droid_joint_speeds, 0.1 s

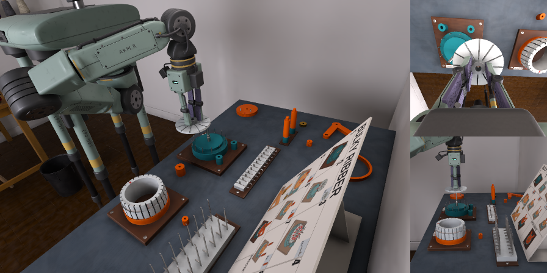R joints 70 115 -60 121 127 -101 59, 555 1 183, 0 -1 -100, 4 -100 1, 25. Torso joints 578. Base. Camera 983 -438 516, -55 62 -55, 79 60 -11

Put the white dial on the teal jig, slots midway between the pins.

[-0.58, -0.11, -0.06, 0.03, -0.11, -0.01, 0.56, 0.89, 0.001, 0.000, 0.000, 0.00]
